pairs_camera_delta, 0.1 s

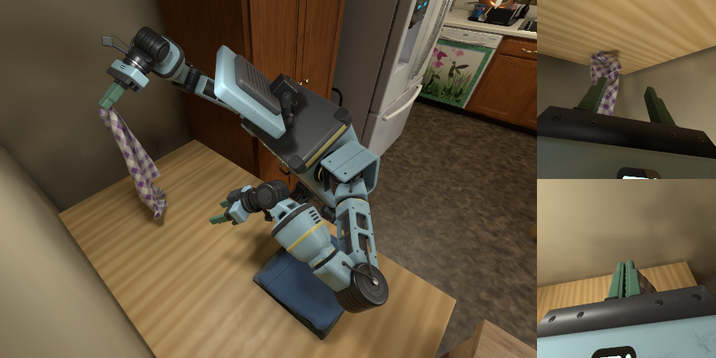R -440 -202 716, -56 82 -12, -76 -45 48, 2. L -150 102 815, -77 30 56, -30 60 -74, 61. Base. Camera 1644, -2 -72 -69

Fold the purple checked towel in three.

R: position x=+6 y=+2 z=-25 rotation rx=-3.0 ry=-1.2 rz=+2.1 grip=+1 | L: position x=+3 y=+2 z=-3 rotation rx=+3.7 ry=-3.9 rz=-3.3 | base forward=+0 left=+0 turn_left=+0.0
